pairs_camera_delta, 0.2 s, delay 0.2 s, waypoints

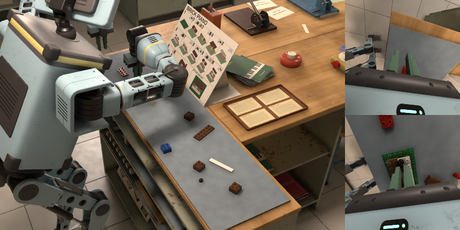R -152 -174 1996, -5 71 71, 87 -31 38, 8. L -328 -318 2136, 0 78 63, 87 -31 38, 18. Base. Camera 1993, 0 -78 -63

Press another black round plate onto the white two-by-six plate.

R: position x=-1 y=+2 z=+4 rotation rx=-5.7 ry=+2.1 rz=-2.5 grip=-8 | L: position x=+0 y=-1 z=+0 rotation rx=+0.0 ry=+0.0 rz=+0.0 | base forward=+0 left=+0 turn_left=+0.0
